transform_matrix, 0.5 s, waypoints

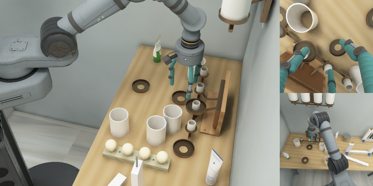R 631 -125 125, 0 0 -100, -72 70 0, 91. Camera 120 -940 1010, 26 67 -70, 93 -37 0
matrix: -0.698 -0.716 0.003 0.631 -0.716 0.698 -0.003 -0.125 0.000 -0.004 -1.000 0.125; gripper: 0.091

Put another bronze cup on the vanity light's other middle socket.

matrix: -0.761 -0.649 -0.005 0.647 -0.649 0.761 -0.001 -0.075 0.005 0.002 -1.000 0.050; gripper: 0.095
